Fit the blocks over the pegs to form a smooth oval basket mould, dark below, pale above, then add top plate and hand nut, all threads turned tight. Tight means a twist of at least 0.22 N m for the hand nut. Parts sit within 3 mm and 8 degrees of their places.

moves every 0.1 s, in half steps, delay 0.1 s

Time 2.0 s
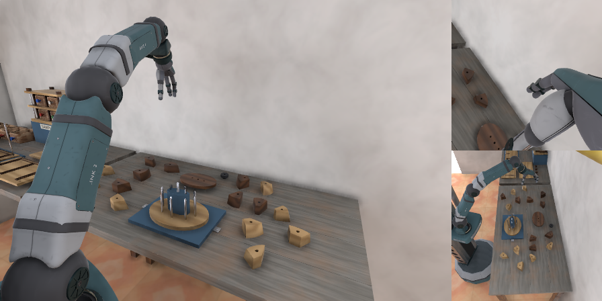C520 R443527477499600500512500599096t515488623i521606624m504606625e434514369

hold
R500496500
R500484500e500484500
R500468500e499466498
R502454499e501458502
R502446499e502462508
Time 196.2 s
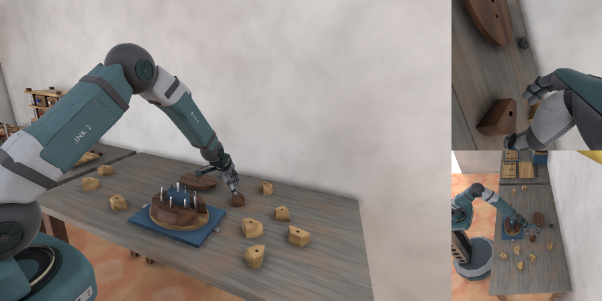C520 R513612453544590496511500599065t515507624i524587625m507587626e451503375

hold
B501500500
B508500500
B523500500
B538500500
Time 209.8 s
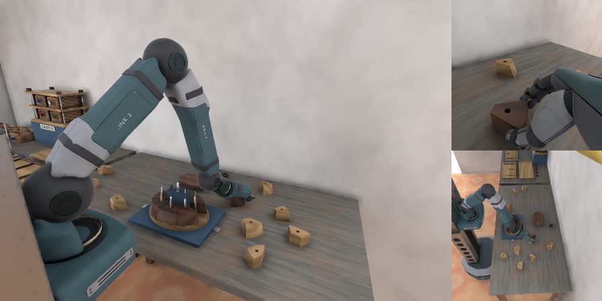C520 R515620448495579561600500509046t515515624i524576625m507576625e466499389

Rt500507500i500498500m500499500
Rt500509499i500496499m500499499
Rt500509499i499495499m500496499
Rm500495499
Ri499495500
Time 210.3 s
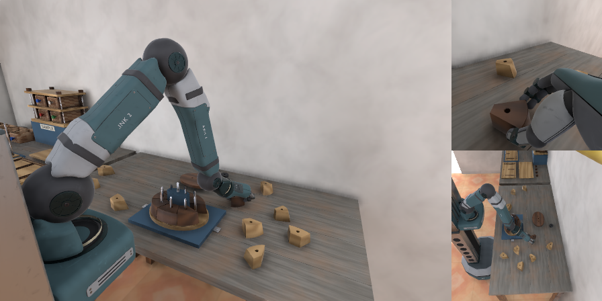C520 R515620449495579561600500509045t515516624i524576625m506576625e466499389

hold
hold
R500500500497498499500
R501500502491494500500
R502500504484488499500
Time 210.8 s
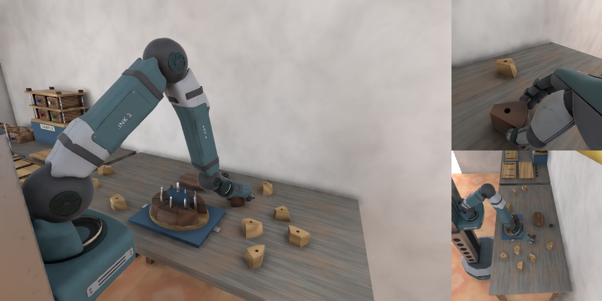C520 R515620448495580560600499510044t515516624i524575626m506576625e466499389

R500500504478482495500
R500498504475478495500
R501498506473476495500
R501500506474476493500
R500500504476474492500
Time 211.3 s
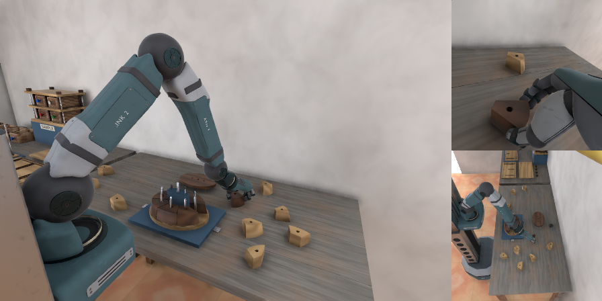C520 R515620449489591540596499528044t516516624i524574626m506576625e464496388

R500498504477474494500
R500498504480476492500
R500500504486482494500
R499500503491488495500
R499500503495494498500
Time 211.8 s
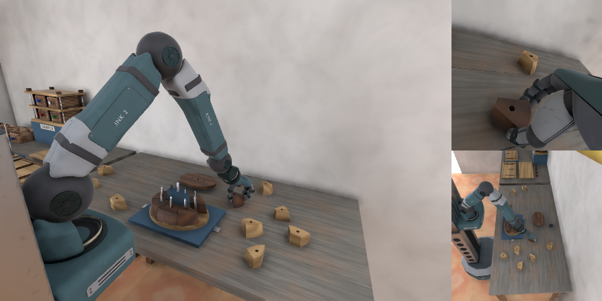C520 R515620449489597521588500547044t515516624i524574625m506576625e463496388

hold
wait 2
Rt500504500i500499500m500497500
Rt501500500i500499500m500499500
Rt500498500i500502500m500502500
Rt500496500i500504500m500505500
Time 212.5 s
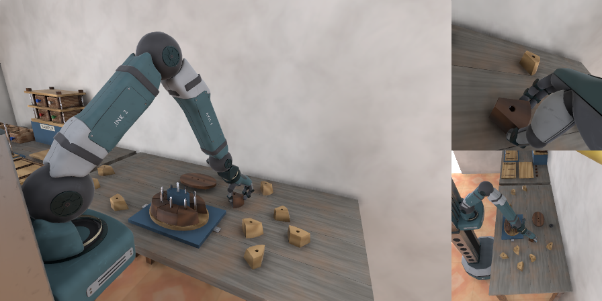C520 R515620449489598519588500548044t515515625i524574626m506576626e463496388

Rt500494500i500510500m500508500
Rt500496500i500508500m500506500
Rt500498500i500505500m500503500
Ri500501500
Rt500501500
